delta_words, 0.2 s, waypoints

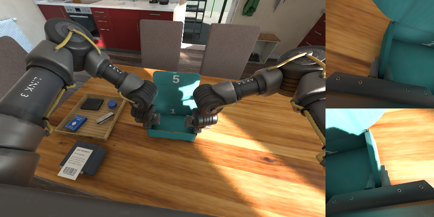R 160 544 352, 5 92 38, 99 0 -12, 9. L -63 543 379, 5 92 39, 99 0 -12, 9. Base. Camera 1342, 0 75 66, 100 0 0

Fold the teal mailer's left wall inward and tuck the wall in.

R right 1 up 1 near 1 ccw 1 close 9 L right 2 tipaway 0 close 9 B500500528
